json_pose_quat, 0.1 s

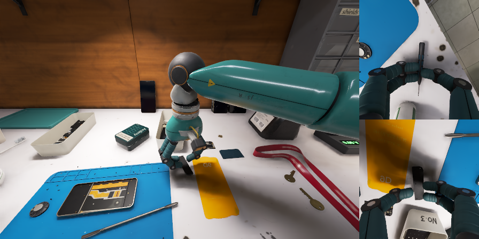R 462 -13 770, -1 2 -100, -35 94 2, 16, tips 0 -19 130, 12 14 131, -12 14 131. L 298 374 756, 2 -1 -100, -76 65 -2, 2, tips 0 11 130, 12 -8 131, -12 -8 131. Base. Head -1 29. Camera 199 -1 1048, 88 -1 -48, -1 -100 0
{"right": {"position": [0.462, -0.013, 0.770], "rotation": [0.002, 0.177, -0.984, -0.011], "gripper": 0.016, "thumb": [0.000, -0.019, 0.130], "index": [0.012, 0.014, 0.131], "middle": [-0.012, 0.014, 0.131]}, "left": {"position": [0.298, 0.374, 0.756], "rotation": [0.006, -0.421, 0.907, -0.007], "gripper": 0.002, "thumb": [0.000, 0.011, 0.130], "index": [0.012, -0.008, 0.131], "middle": [-0.012, -0.008, 0.131]}, "base": [0.000, 0.000, 0.000], "head": [-0.010, 0.498]}

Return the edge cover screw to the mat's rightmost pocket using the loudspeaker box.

{"right": {"position": [0.463, 0.009, 0.778], "rotation": [0.000, 0.151, -0.988, -0.011], "gripper": 0.001, "thumb": [0.000, -0.015, 0.129], "index": [0.012, 0.012, 0.131], "middle": [-0.012, 0.011, 0.131]}, "left": {"gripper": 0.000, "thumb": [0.000, 0.007, 0.127], "index": [0.012, -0.003, 0.128], "middle": [-0.012, -0.004, 0.129]}, "head": [-0.010, 0.495]}
